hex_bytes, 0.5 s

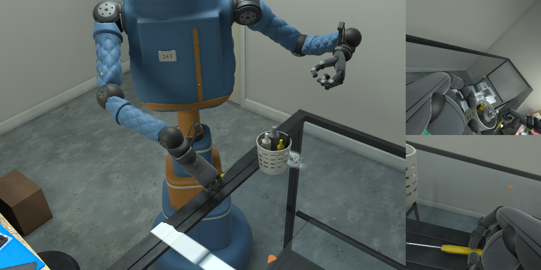R -17 920 980, 26 93 27, 60 7 -80, 0, tips 17 33 107, 24 53 109, 6 44 67, -13 41 60. L 327 686 1210, -92 29 -25, -33 -30 89, 6, tips 17 -30 107, 25 -62 109, 6 -44 75, -13 -40 66. Camera 1934, -4 59 81, 100 6 0

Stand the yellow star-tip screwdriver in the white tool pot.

97C7DA6AF841B23953FE97FC7F480280081A80D800804806800800800800800800800800800EE3800800800800800800800800800800800800
